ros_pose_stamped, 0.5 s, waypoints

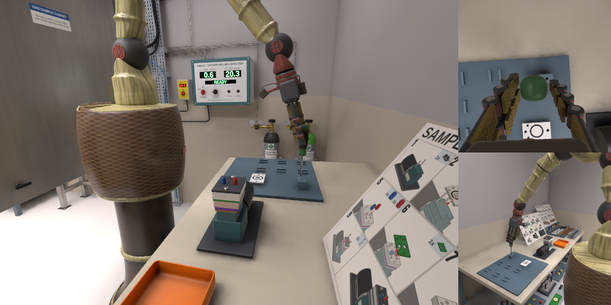R 629 -190 174, 27 -7 -96, -23 -97 1, 47. Camera 426 -908 336, -4 96 -28, 100 3 -3
pose: {position: {x: 0.6294, y: -0.1905, z: 0.1743}, orientation: {x: 0.983, y: -0.116, z: 0.138, w: 0.021}}
gripper: {position: 0.0475}

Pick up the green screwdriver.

pose: {position: {x: 0.6356, y: -0.1916, z: 0.1718}, orientation: {x: 0.992, y: -0.117, z: 0.050, w: 0.009}}
